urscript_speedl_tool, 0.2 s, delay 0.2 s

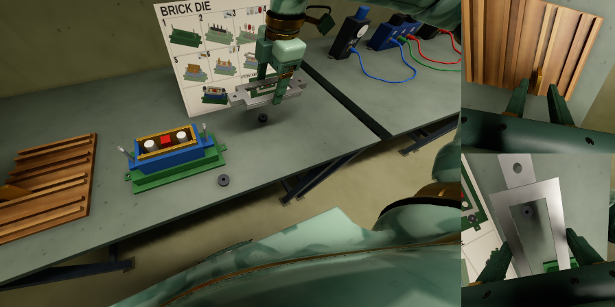R 99 251 357, 0 100 0, 35 0 -94, 80. L -497 283 122, 1 100 0, 35 0 -94, 30. Base. Camera 397, 0 85 53, 100 0 0

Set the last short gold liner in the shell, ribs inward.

speedl(in_tool([0.000, 0.000, 0.000, 0.00, 0.00, 0.00]), a=5) # right
rq_move(93) # right
speedl(in_tool([-0.039, 0.007, 0.085, 0.00, -0.02, 0.00]), a=5) # left
rq_move(186) # left
set_base([0.000, 0.000, 0.00])
